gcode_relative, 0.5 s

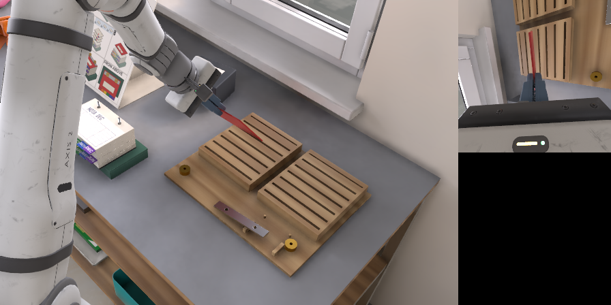R 642 123 174, 54 -30 -78, -80 11 -59, 2. Camera -30 -309 826, 62 36 -70, 56 -83 6

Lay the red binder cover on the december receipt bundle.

G91 G1 X-60.7 Y94.2 Z-4.6 A-2.1 B-15.9 C3.8 S0.0
